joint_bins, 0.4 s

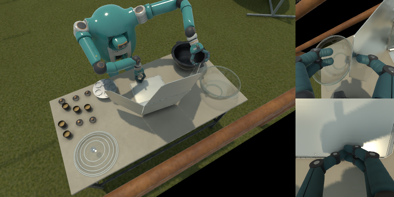R joints 84 15 -90 98 -121 76 18, 342 93 20, 17 6 -98, -3 -100 -7, 0, tips 0 -5 142, 12 6 144, -12 5 142. L joints 96 99 -90 103 -117 38 -67, 602 474 327, 78 11 -62, -19 -89 -40, 46, tips 0 32 129, 12 -31 131, -12 -31 131. Torso joints 468. Base. Camera 1191 -214 1185, -48 21 -85, 41 91 0

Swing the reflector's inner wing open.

128 128 128 127 128 128 127 0 128 128 128 128 128 128 128 128 128 126 127 127 121 131 119 121 93 128 128 128 128 128 128 128 128 128 128 128 128 128
